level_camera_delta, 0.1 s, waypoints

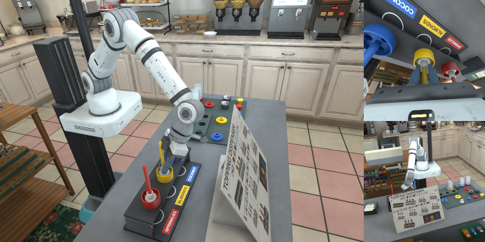R -94 551 574, -45 88 -13, 29 1 -96, 20. Base. Camera 690, -3 54 84, 100 6 0

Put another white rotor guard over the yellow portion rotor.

R500501500500501500517 B500500500
